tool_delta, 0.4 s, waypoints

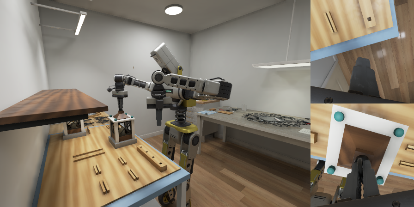R -261 199 1034, 0 100 0, -87 0 50, 5. L 15 200 633, 0 100 0, 100 0 6, 0. Base. Camera 486, 0 17 99, 100 1 0

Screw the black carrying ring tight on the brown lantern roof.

R500500500500500606495 L500500500 B500500500
